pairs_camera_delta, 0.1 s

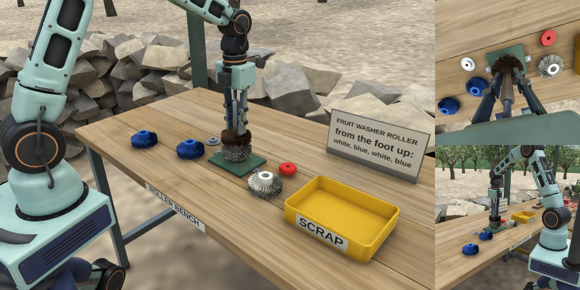R 54 -58 929, 5 88 48, 69 32 -65, 32. Base. Camera 523, -5 -88 -48

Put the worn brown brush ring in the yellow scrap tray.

position x=+0 y=-5 z=-3 rotation rx=+0.0 ry=+0.0 rz=-0.1 grip=-11 | base forward=+0 left=+0 turn_left=+0.0
